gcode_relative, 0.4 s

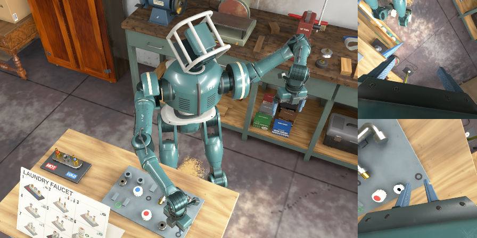R 637 -186 72, -2 0 -100, 82 57 -2, 34. L 310 354 324, 0 0 -100, 0 100 0, 110. Base. Camera 1277 -284 1384, -68 12 -72, 17 98 -1

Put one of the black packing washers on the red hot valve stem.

T1 G91 G1 X1.0 Y2.1 Z-9.5
